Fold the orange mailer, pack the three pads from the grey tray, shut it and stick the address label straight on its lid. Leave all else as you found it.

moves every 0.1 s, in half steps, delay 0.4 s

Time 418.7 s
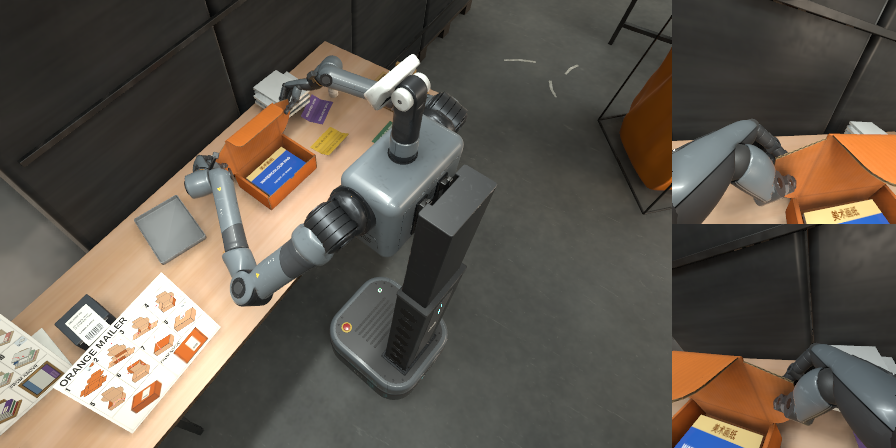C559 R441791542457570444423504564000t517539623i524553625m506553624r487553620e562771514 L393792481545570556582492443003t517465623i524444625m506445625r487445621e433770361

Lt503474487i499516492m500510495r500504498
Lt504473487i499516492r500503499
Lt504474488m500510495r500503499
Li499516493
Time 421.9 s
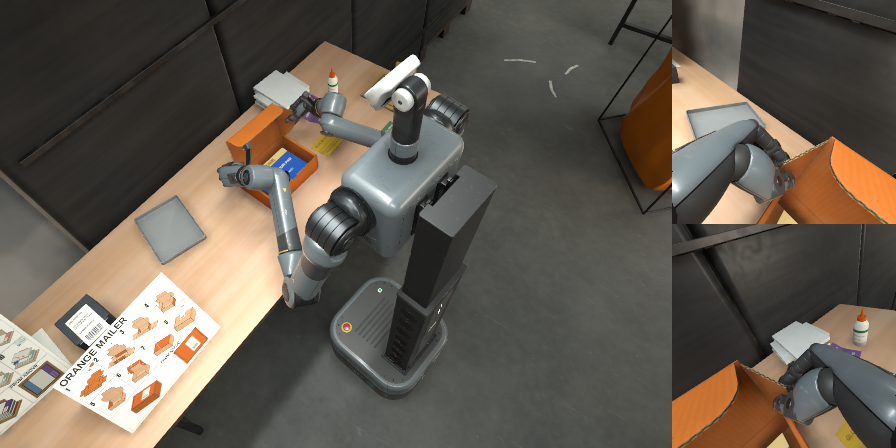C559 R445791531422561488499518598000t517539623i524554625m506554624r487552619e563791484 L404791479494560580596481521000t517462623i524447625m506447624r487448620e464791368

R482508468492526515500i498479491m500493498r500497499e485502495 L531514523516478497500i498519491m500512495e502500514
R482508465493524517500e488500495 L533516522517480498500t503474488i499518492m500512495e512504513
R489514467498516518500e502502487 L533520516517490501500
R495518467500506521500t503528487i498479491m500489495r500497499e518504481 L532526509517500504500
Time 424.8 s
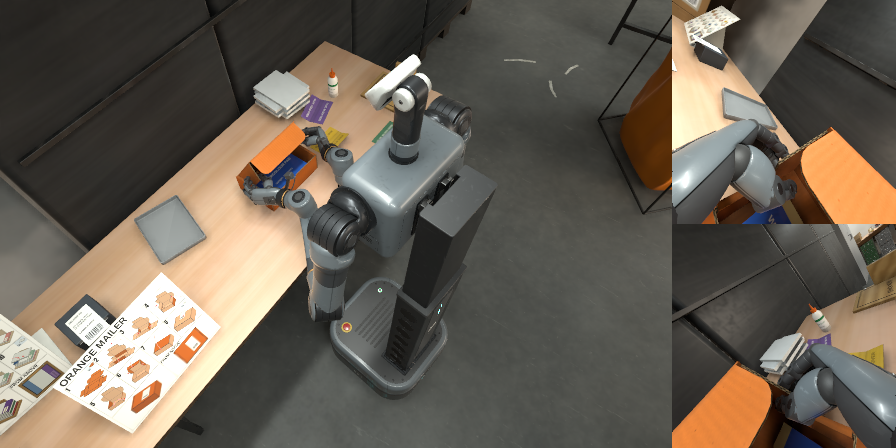C559 R452802518406524525528509596000t515540623i524555626m506557625r487556621e576794465 L418804475462526589590491541027t516474623i526430625m506432625r486436621e480793358

L518490484i500502500
L536484468
L552480453m500501500
L542478451494506500500t500502500i500498500m500499500r500498500
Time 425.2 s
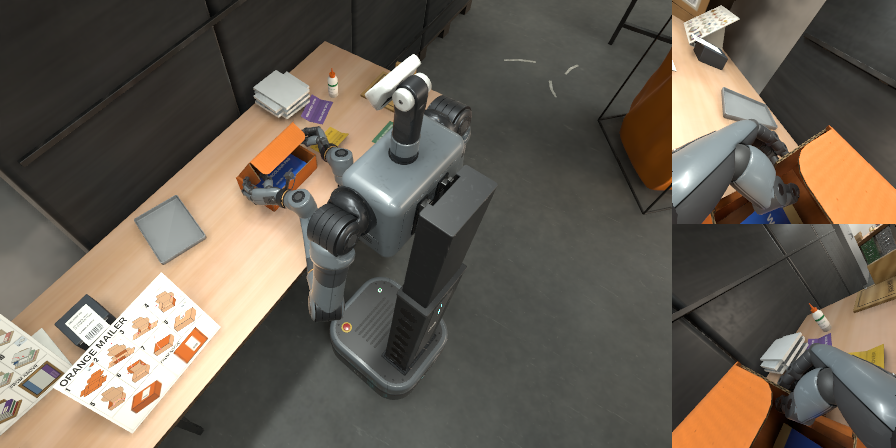C559 R452802518406524525527509596000t515540623i524555626m506557625r487556621e576794465 L418804475462526589591491541031t517476624i526429624m506428625r485430621e480793358

L512478460483514499500e494478446
Rt507528487i498481492m500490496r500495498 L486482470476522500500t500503500i500496500m500496500r500497500
L473484479473524500500m500497500
L468482483473524500500t500504500i500496500m500496500r500496500
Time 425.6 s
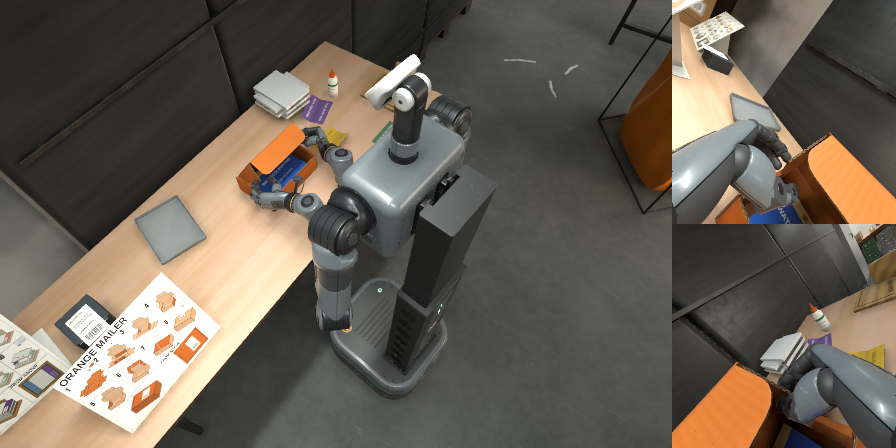C559 R452802518406524525527509596000t515540623i524555626m506557625r487556621e576794466 L427800467463527589591491541029t517476624i526431624m506430625r485430621e485791351

L468482483473524500500i500498500
L468484483473522500500t500504500i500497500m500497500r500496500
L467482484473522500500
L468482488472524501500t500504500i500496500m500497500r500497500
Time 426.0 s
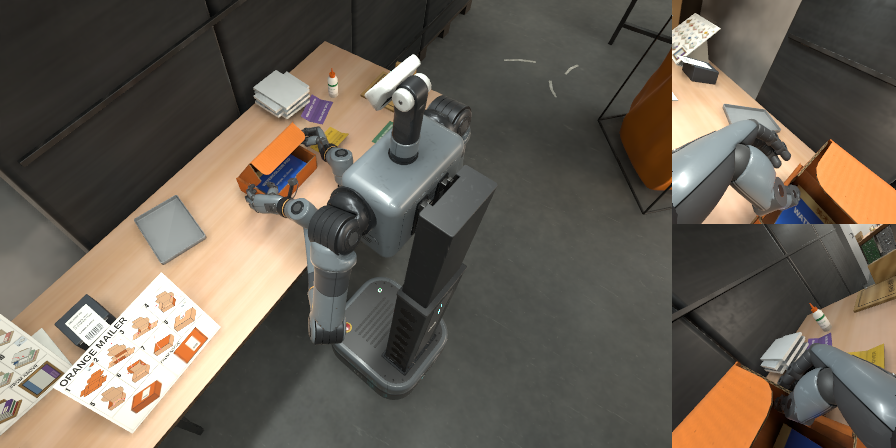C559 R452802518406524524527509596000t515540623i524555626m506557626r487556621e576794466 L425797461475541588596496529035t517479624i526427624m506427625r485427621e481786340

L471480494470524500500
L474476501472522498500t500503500i500497500m500497500r500497500
L477472510473522500500e417448510
L477472516473524500500t500503500i500497500m500497500r500497500
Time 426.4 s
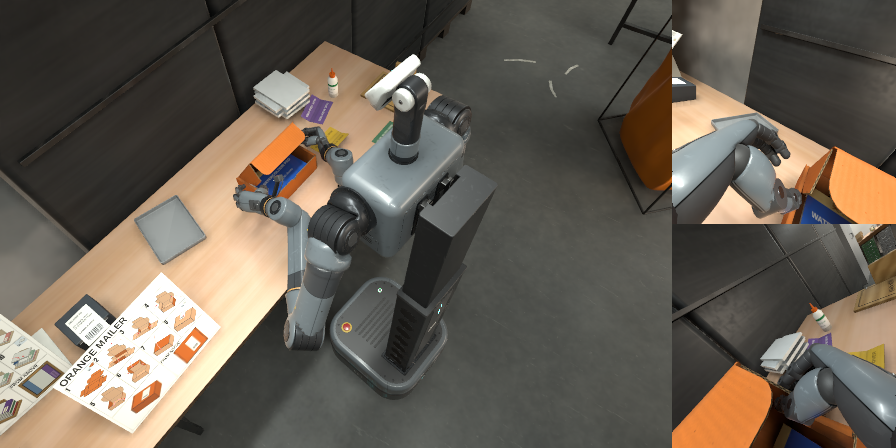C559 R452802518406524524527509596000t515540623i524555626m506556626r487556621e576794466 L419793457492560580600500510043t517483624i526424624m506423625r485423621e467779334

L476472519472524498500
L478472520472522498500t500503500i500497500m500497500r500497500
L479470522472522498500
L482470522473524500500t500503500i500497500m500497500r500497500
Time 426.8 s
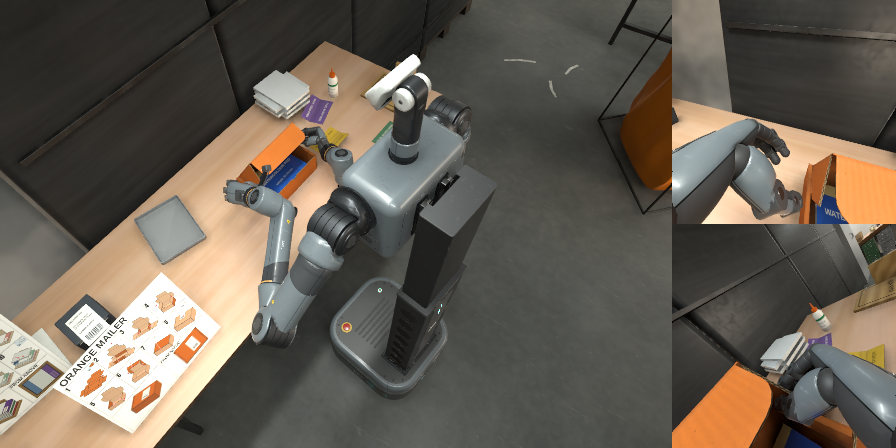C559 R452802518406524524527509596000t515540623i524555626m506556626r487556621e576794466 L415789457505575566600501492049t517486624i527420624m506420625r484420621e449769334

L483470523473524500500
L485472525472522498500t500503500i500497500m500497500r500497500
L491474529472524498500
L505476536475524499500t500502500m500498500
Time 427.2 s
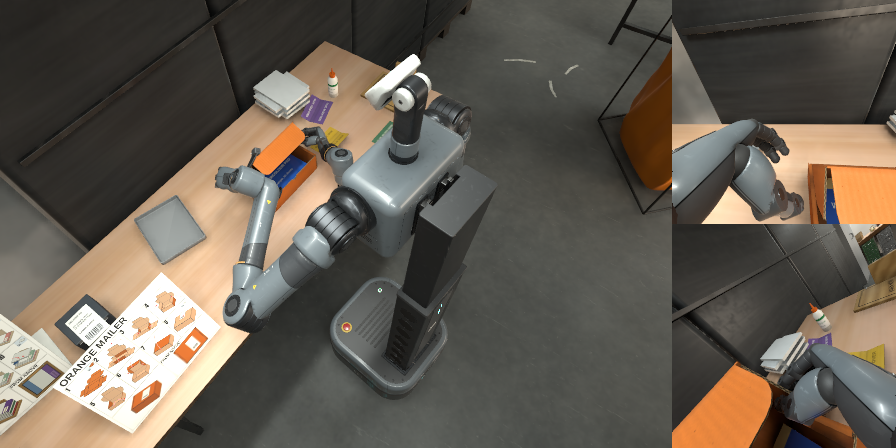C559 R452802518406524524527509596000t515540623i524555626m506556626r487556621e576794466 L411783461515587546597497474055t516489624i527417624m506417625r484417621e434758341

L519480542475524499500
L531482550473524500500
L541484557473524500500
L549486561473522500500t500501500i500499500m500499500r500499500
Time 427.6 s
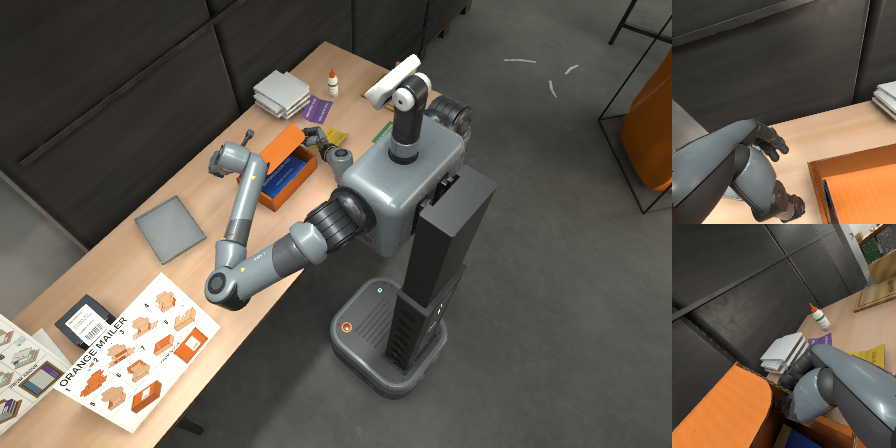C559 R452802518406524524527509596000t515540623i524555626m506556626r487556621e576794466 L409778465522594526591490460061t516492624i527414625m506415625r484414621e424751352

L553488562473522500500
L552508555479520503500
L550540538490514507500e507502553
L540560521498508507500
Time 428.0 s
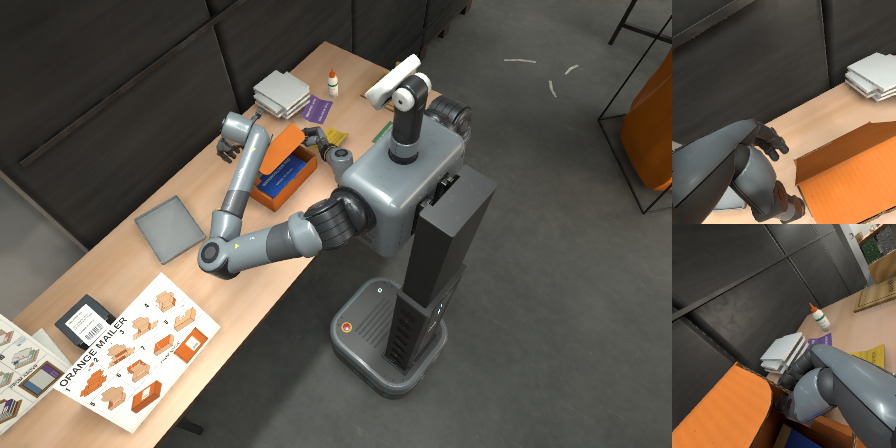C559 R452802518406524524527509596000t515540623i524555626m506556626r487556621e576794466 L417774476525597500582479446062t516493624i527414625m506414625r484414621e418748371

L522558507503504506500
L507546502
L500536503501500501500
L497524503
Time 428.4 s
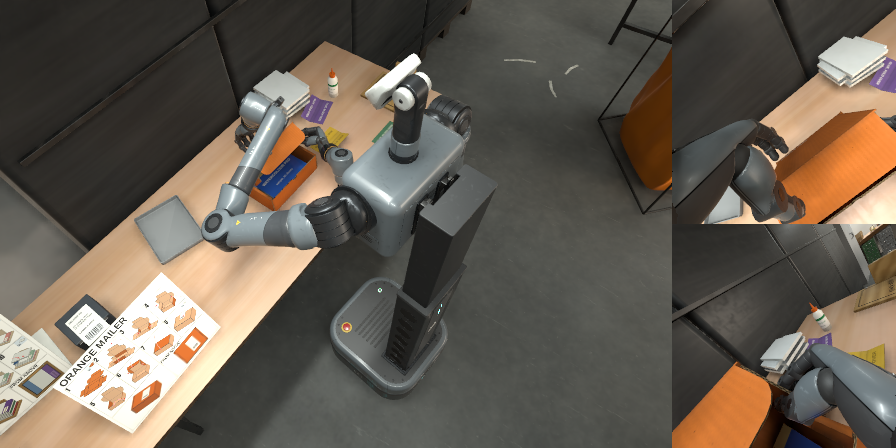C559 R452802518406524524527509596000t515540623i524554626m506556626r487556621e576793466 L429778485520597484575474439064t516493624i527413625m506413625r484413621e417746390

L497512500t501500500
hold
hold
Rt505522490i499486494m500493496r500497499
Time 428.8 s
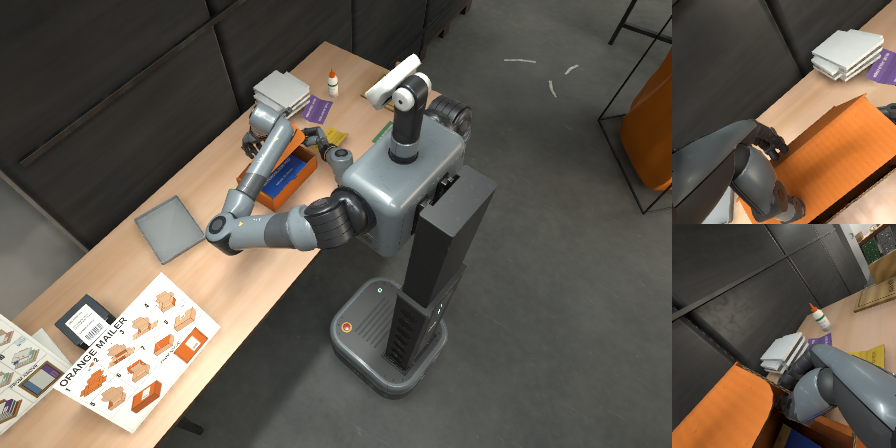C559 R452802518406524524527509596000t515540623i524555626m506556626r487556621e576793466 L431787486518597485575477438064t516494624i527413624m506413625r484413621e419750390

Rt502508498i500495499m500498499r500499500
Rt500499500i500501500m500501500r500501500
Rt500499500i500501500m500501500r500501500 Li500501501
Rt500499500i500502500m500502500r500502500
R497506500t500498500m500502500r500503500 Lm500501500
Rt500494500i501506499m500505500r499506500
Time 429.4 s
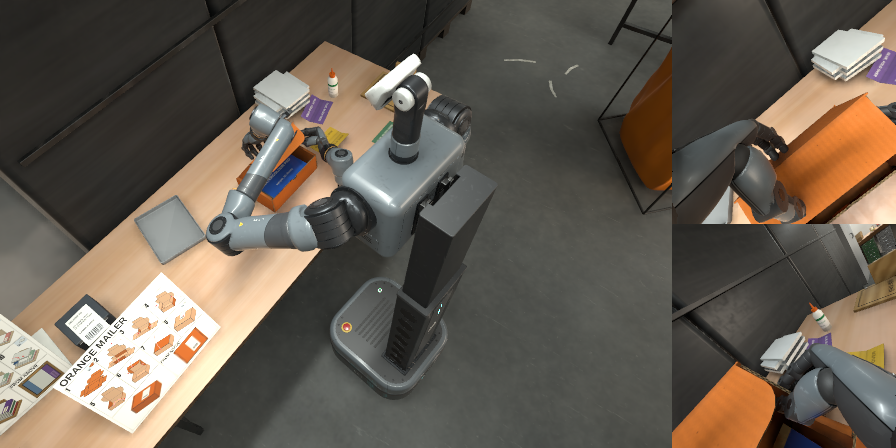C559 R452802518406524524527509596000t515539623i524555626m506557626r487556621e576793466 L430788486518597485575477438065t517494624i527413624m506412625r484413621e419750390

Rt501488500i501512499m500509499r499508499 Lt500499500
Rt501488500i502515499m500511499r499508500 Lt500498500
Ri501509499m500507499r499507500
Ri500502499
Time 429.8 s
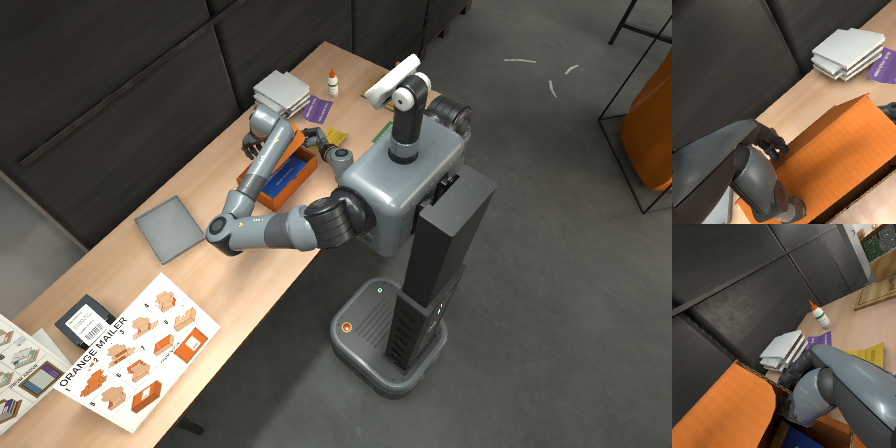C559 R452803517406526523526510596005t515537623i524558626m506559626r486558621e576793466 L430788486518597485575477438065t517494624i527413625m506413625r484413621e419750390

Li500501499
R501498499i500498500
R512494489 Lt500498500m500499500
R527488479
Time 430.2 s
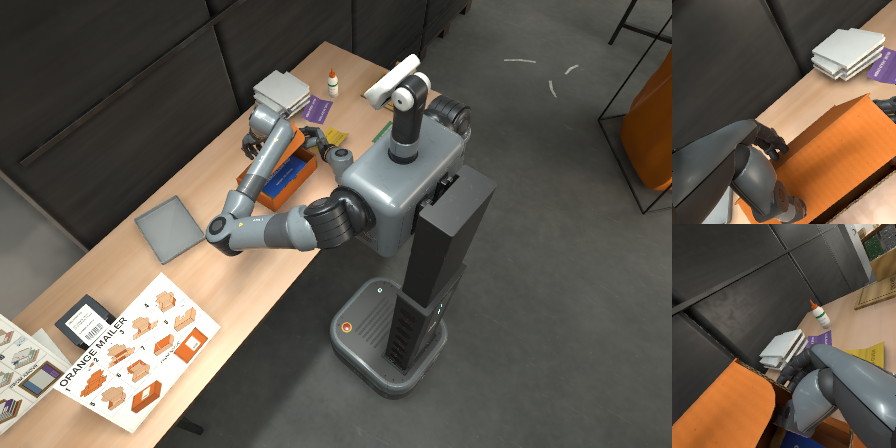C559 R452803517406526522526510596029t516525623i526572625m506570625r486567621e576793466 L430788486518597485575477438065t517494624i527413625m506413625r484413621e419750389

R544482466
R559478461 Lt500498500
R567478485 Lm500501500
R571482519500498500500t501499500i500501500r500501500e564476472
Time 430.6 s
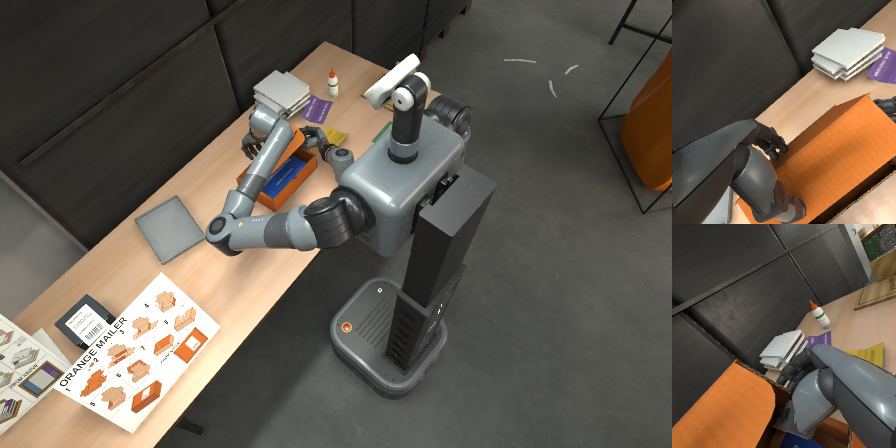C559 R453803517406526522526510596029t516524623i526570624m506570625r485570621e577793465 L430788486518597485575477438065t517494624i527413624m506413625r484413621e419750389

R566484546500492494500e553478469 Lm500501500
R552484555502488487500t500498500i500503500m500502500r500502500e545478500 Li500501501
R530484546505482482500i500502500r500502500
R511486530507478478500t500497500i500503500m500503500r500503500 Li500502501
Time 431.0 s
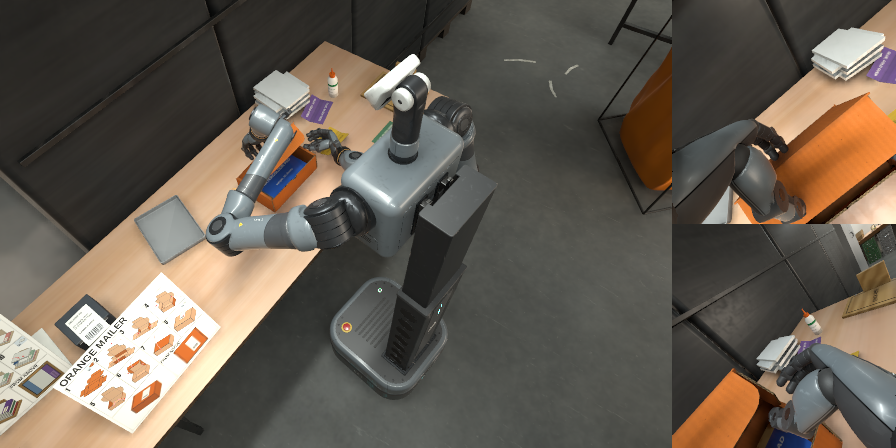C559 R463799510406526522526510596029t516524623i526569625m506570625r485570621e589790460 L430788486518597485575477438065t517494624i527413624m506412625r484413621e419750390

R502490523506476476500 Lt499499500
R499490520506476476500t500497500i500502500m500503500r500503500 Li500502500
R499490517507476475500i500502500
R500488518507476475500t500497500i500502500m500503500r500502500
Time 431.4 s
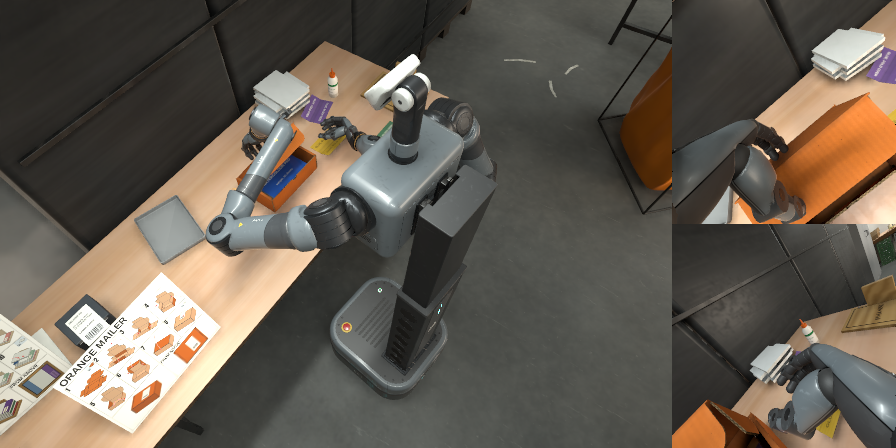C559 R476795520407534514517506598033t517522623i526572625m506571625r485572621e600785461 L430788486518597485575477438064t517493624i527412625m506412625r484413621e419750390

R499488520506476476500i500502500r500502500
R499490520504476475500t500497500i500502500m500502500r500502500
R498490518504474475500i500503500m500502500r500503500e502424589
R498490518506474476500t500498500m500502500e497418583
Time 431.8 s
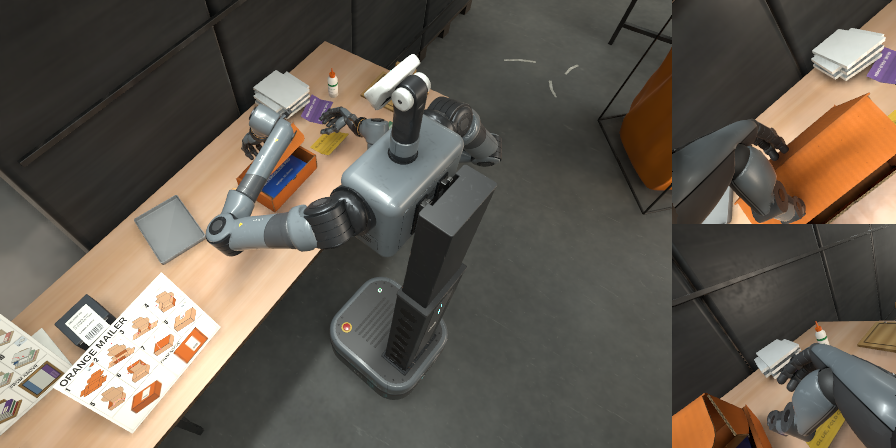C559 R476794524413550500500500600038t517519623i526574625m506575625r485575621e605777480 L430788486518597485575477438064t517493623i527413625m506413625r484413621e419750390

R498490518506476476500t500497500i500503500m500503500r500503500e492416575 Lt500500501
R498490518506476476500
R498488518506476476500t500497500i500503500m500503500r500503500 Li500501499
R498490518506478476500i500502500r500502500 Lt501501500r500501500
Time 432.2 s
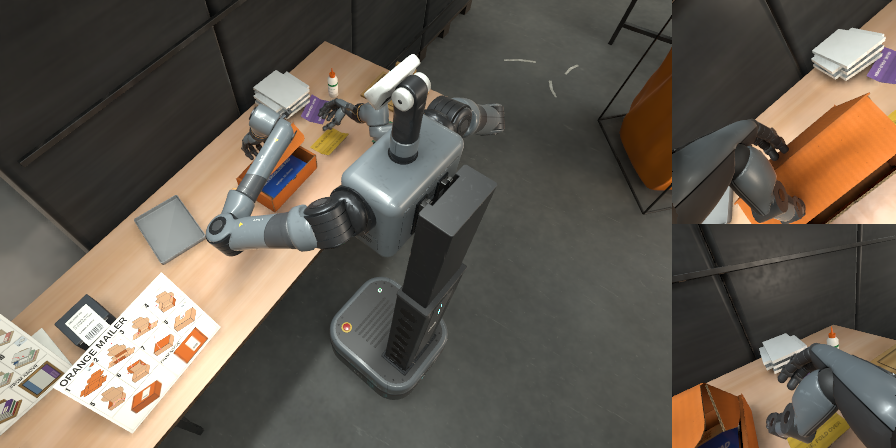C559 R476792528425565487481498598044t517517623i526577625m506577625r485577621e606763499 L430788486518597485575477438064t516493623i527413625m506413625r484413621e419750390

R499492511504486486500m500501500 Lt501495500i500503500m500502500r500505500
hold
Lt500494500
R500500500500500500500 Lm500502500r500502500
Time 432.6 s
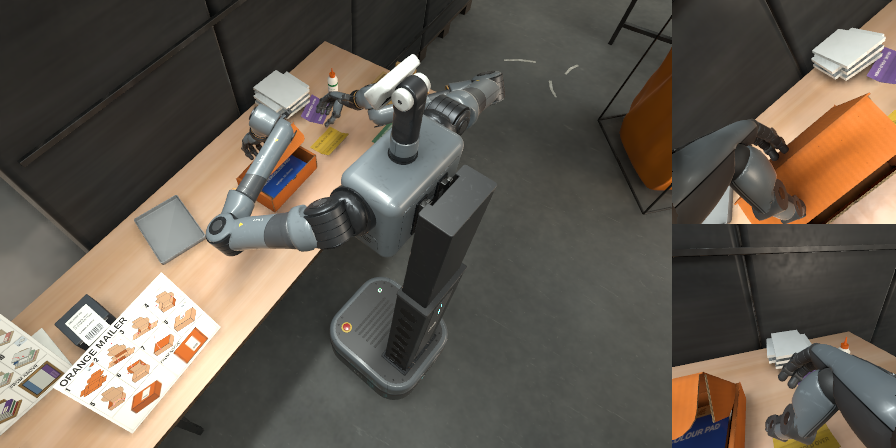C559 R476790531442578477463499593049t517514623i527580625m506580625r484580621e604746513 L430788486518597485575477438064t516494624i527413625m506413625r484413621e419751390

R500500500 Li500504500m500503499r500502500
L503504500501500501500
L513510502504496504500t500499499i500503500
L522518504508492509500t500500499i500501500m500501500
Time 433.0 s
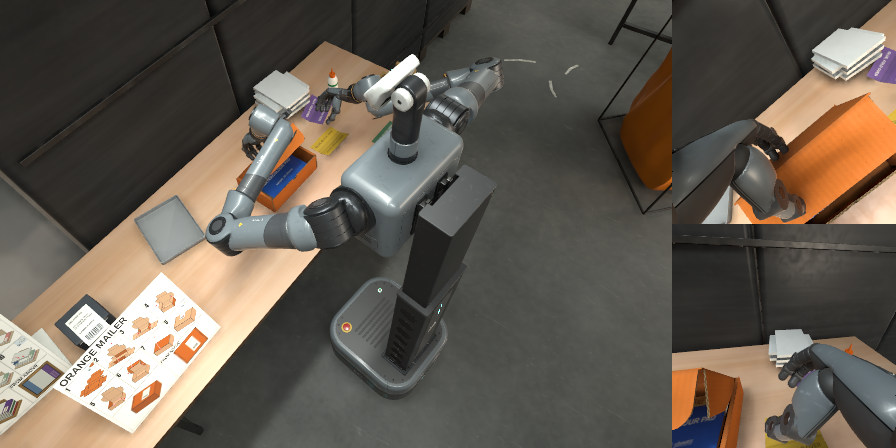C559 R476789533448582475457500590052t517513623i527581625m506581625r484581621e602740516 L430788486518597485575477438062t517492624i527414625m506413625r484417621e419751390

L524528503511494515500t500501500
L523536501512496516500t500501500
L517540498513498518500i500499500
L516540494515500519500t501499500
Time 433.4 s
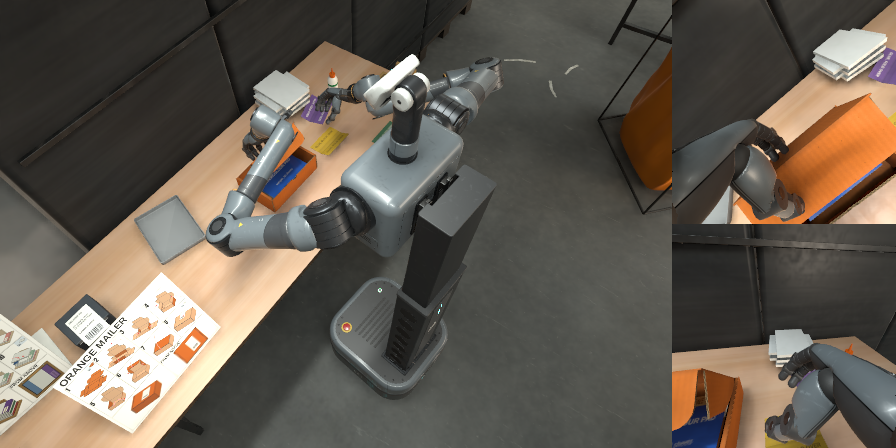C559 R476790533448582475457500590052t517513623i527581625m506581625r484581621e602740517 L430788487517598486576478439059t517491624i527415625m506414624r484419621e419751390

L515540489516500521500t501499500e508518479
L516540488517500522500e508516479
L518542487519500524500e511520482
L516542488519500524500
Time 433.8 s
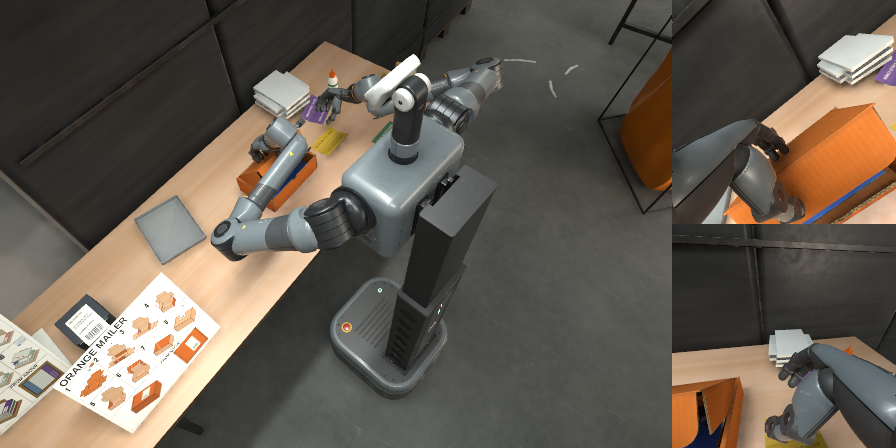C559 R476789533448582475457500590052t517513623i527581625m506581625r484581621e602740517 L434794487506600495580492441062t516494624i527415625m506415624r484419621e421755388

L518542490515500519500t501499500
L519538491509500513500
L526526493501500501500m500501500
L534510493493500490500
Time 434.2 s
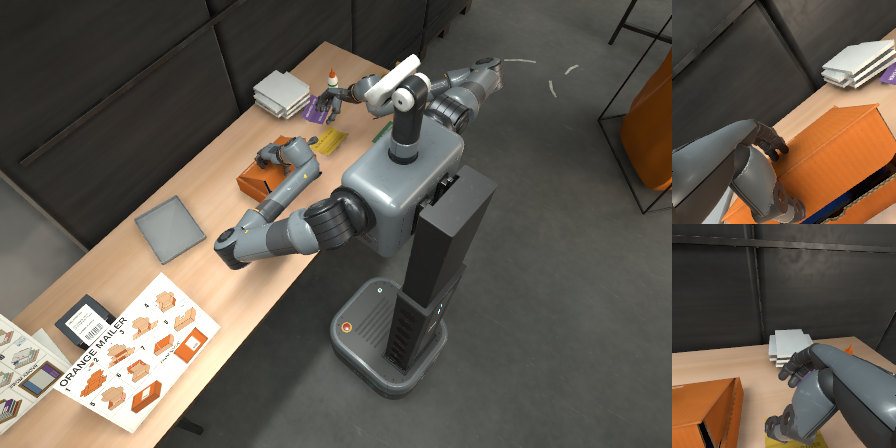C559 R476789532448582475457500590052t517513623i527581625m506581625r484581621e602740516 L437802485487599509579516441064t516495623i527414625m506414624r484419621e423759384

L537502493489500485500i500499500m500501500r499493500
L537502493488500484500r499493500
L532508490488500484500
L526516487488500484500m500503501r500499500e501502501
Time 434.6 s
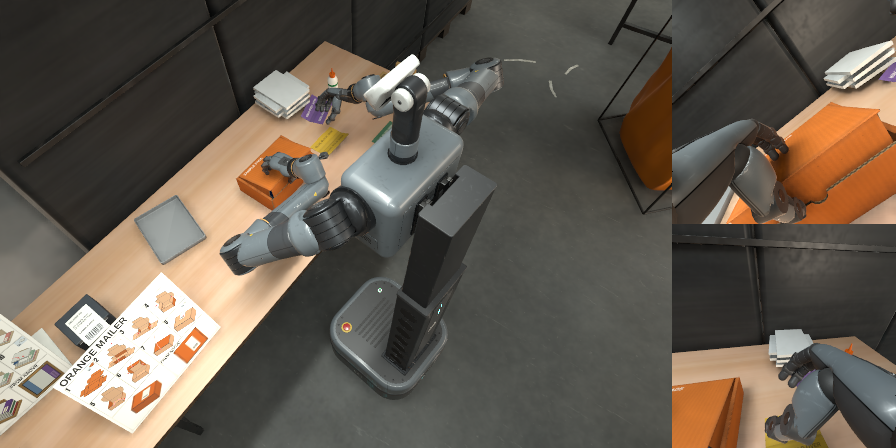C559 R476789533448582475457500590052t517513623i527581625m506581625r484581621e602740516 L441809483477596517577528443065t517495623i527413625m506412624r484419621e426764382

L518520487492500488500
L512520489
L507514493m500504500
L503506497499500499500
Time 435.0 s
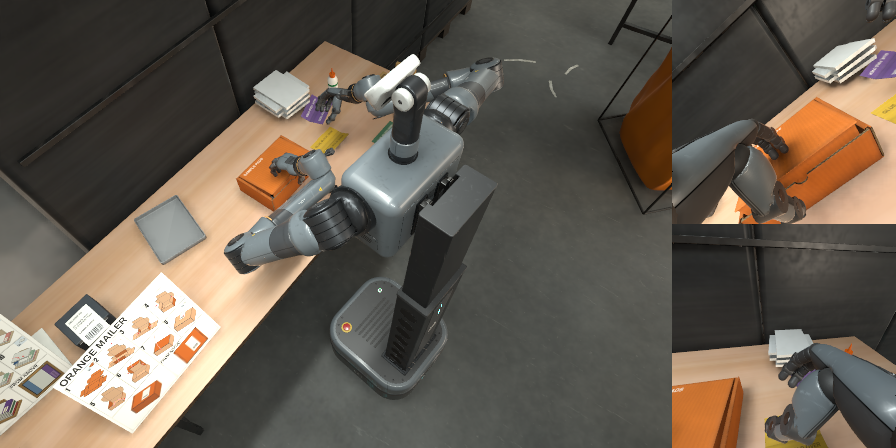C559 R476789533448582475457500590052t517513623i527581625m506581625r484581621e602740516 L448809482488599509580515442066t517494623i527413625m506411624r484413621e428766384

Lm500504500
hold
E502499
Lm500505500 E519497
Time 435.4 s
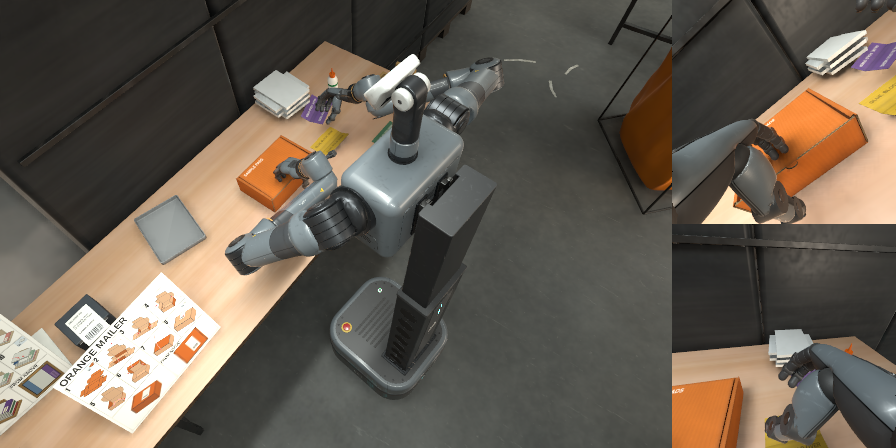C559 R476789533448582475457500590052t517513623i527581625m506581625r484581621e602740516 L451813479492600506580510441065t517494623i527413625m506411625r484413621e428767384

E548494
E582489
E606486
E614485
E602487
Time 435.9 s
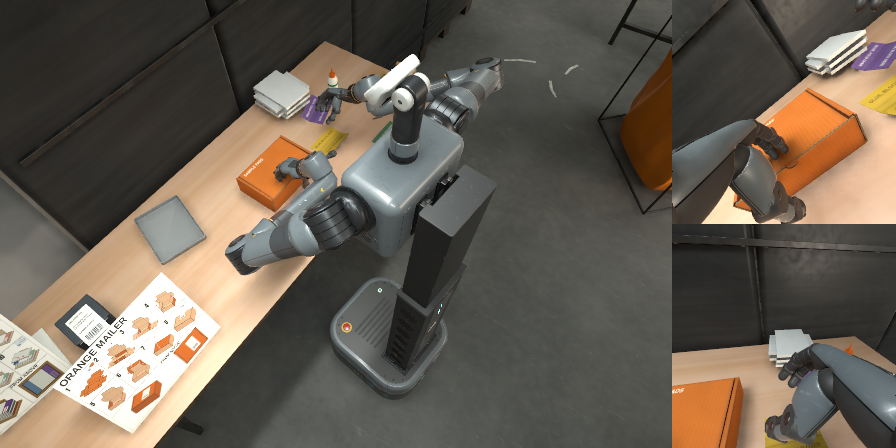C559 R476789533448582475457500590052t517513623i527581625m506581625r484581621e602740516 L452813479492600505580509441065t517494623i527413625m506412625r484413621e428767384

E572491
hold
hold
Lm500505500
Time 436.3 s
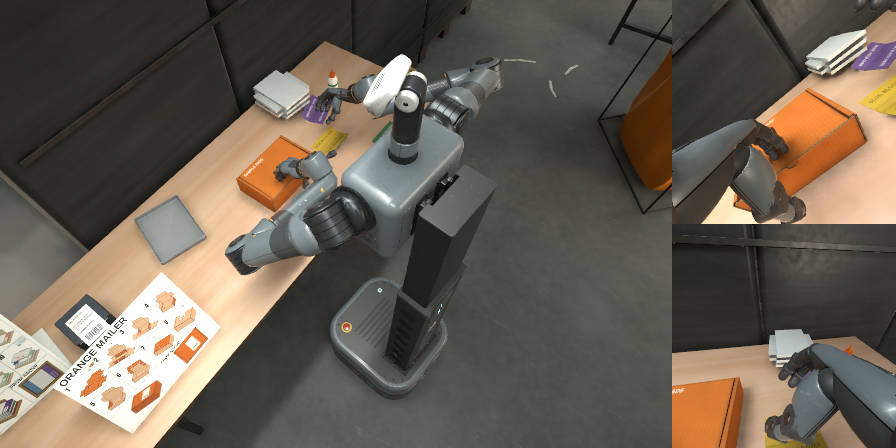C559 R476789533448582475457500590052t517513623i527581625m506581625r484581621e602740516 L452813479492600505580509441065t517494623i527413625m506412625r484413621e428767384

hold
hold
Lm500504500
hold
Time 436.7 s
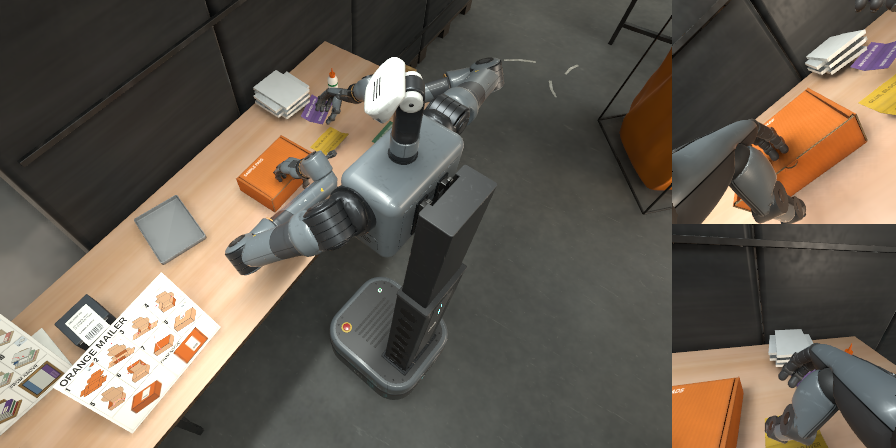C559 R476789533448582475457500590052t517513623i527581625m506581625r484581621e602740516 L452813479492600505580509441065t517494623i527413625m506412625r484413621e428767384

L500494500
L500476500t500499500i500501500
L496450504502500502500m500499500r500501500
L495434510507500508500t500498500m500501500
L489434517511500515500t500497500i500501500r500504500e487480519
L484440525518500525500t500493500i500504500m500503500r501506500
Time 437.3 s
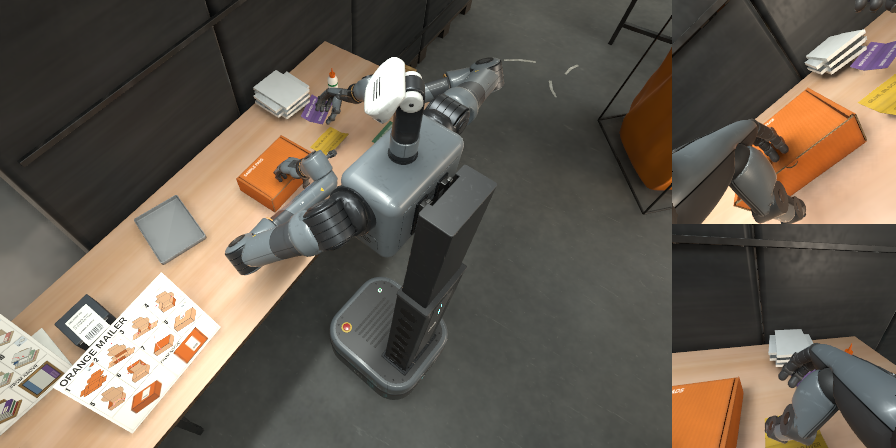C559 R476789533448582475457500590052t517513623i527581625m506581625r484581621e602740516 L452812479493600505580509441063t517494623i527413625m506416625r484413621e428766384

L482448529520500529500t500497500i500503500r500502500
L482454529520500529500t500496500i500503500r500505500
L488456525522500529500t501489499i500506500m500504499
L491458517522500531500t500498500i500503500m500503500r500503500e495486518
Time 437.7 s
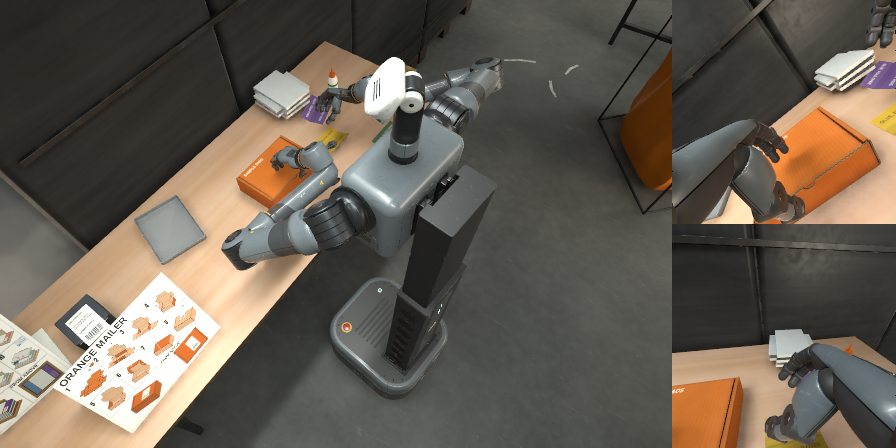C559 R476789533448582475457500590052t517513623i527581625m506581625r484581621e602740516 L450798482485598511579519442060t517492623i527414625m506417625r484415621e426764386

L497458510520500531500t500496500i500505500m500505500r500504500e493484517
L500456506520500529500t500498500i500502500m500501500r500505500e495486514
L506456502522500529500t500489499i500506500m500502500e497490512
L510456495522500529500t500497500m500504500r500503500e497492512
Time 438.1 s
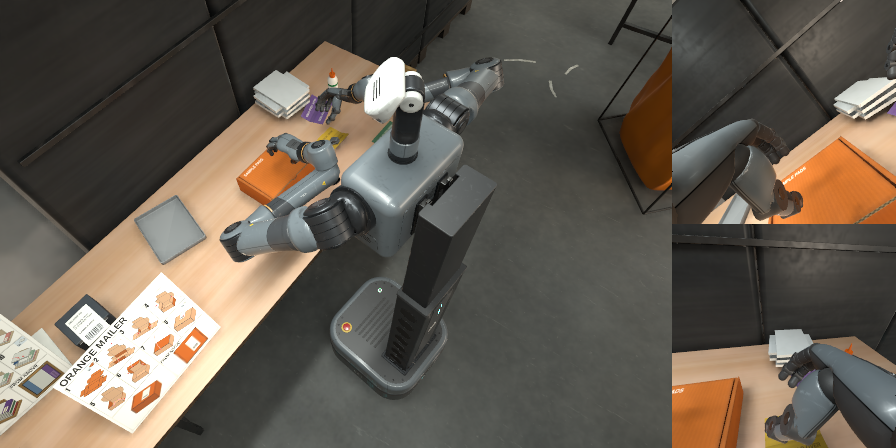C559 R476789533448582475457500590052t517513623i527581625m506581625r484581621e602740516 L446789488467591525573542446051t517486623i527418625m506419624r484420621e425761390

L512458493522500529500t500498500i500505500r500503500e497492512
L512458493520500529500i500501500m500501500r500504500e501498510
L512462493518500527500t500491499i500505500m500501500e506510502
L510470493516500523500t500500501i500502500m500502500e510518495
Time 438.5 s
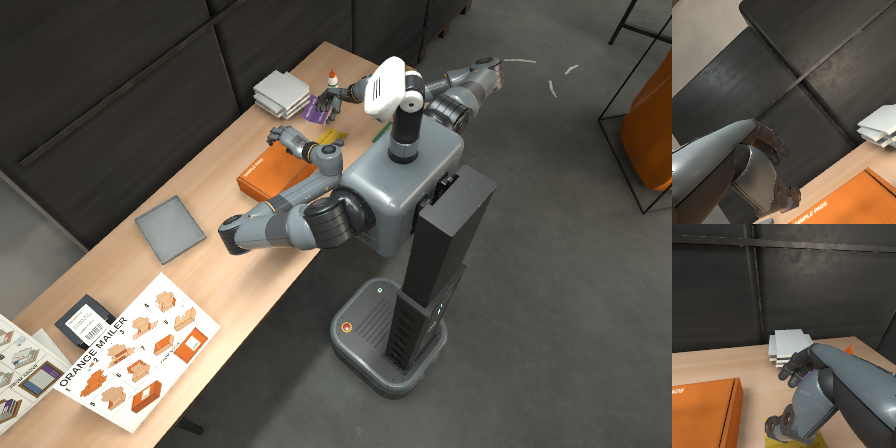C559 R476789533448582475457500590052t517513623i527581625m506581625r484581621e602740516 L445778490446574540560567456038t517478623i526424625m506423624r485425621e424758394

L506480496511500515500t500496500i500504500e508516493
Lt501488497i499508498m500506499
Lt500499500i500501500m500501500
L498500500t500505501i500498501
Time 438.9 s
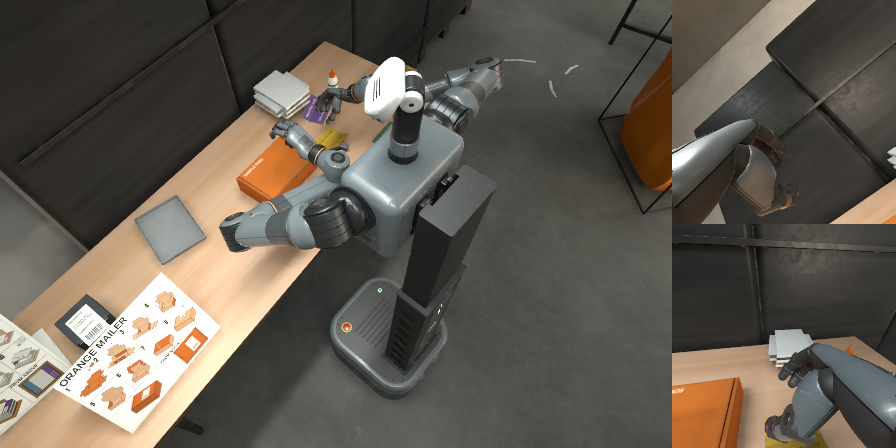C559 R476789533448582475457500590052t517513623i527581625m506581625r484581621e602740516 L448768488432555549544584468030t517474623i526428625m506426624r485429621e425758396

Lm500499501
hold
Li500499500
hold
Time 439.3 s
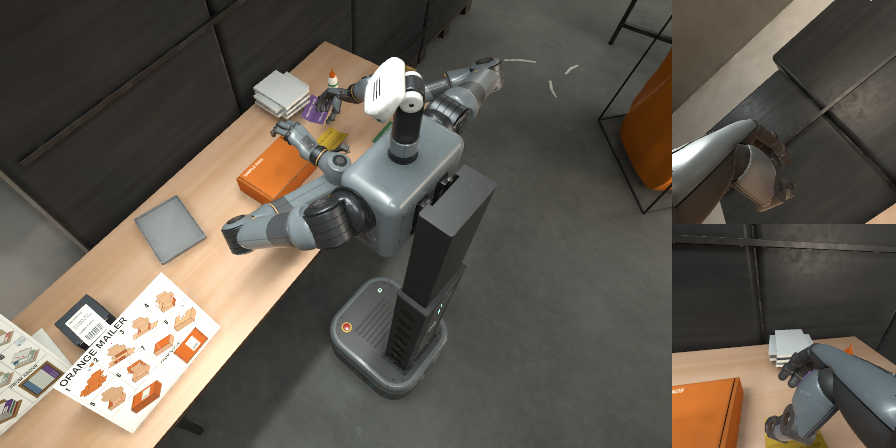C559 R476789533448582475457500590052t517513623i527581625m506581625r484581621e602740516 L448766488430550551540587471021t517469622i525433624m506430624r485429621e426760395

R500500502500498500500
R498500504502494498500e500508498
R499500508504492498500e502518494
R501498510504490498500e501520492
R501498512504486498500e503518492
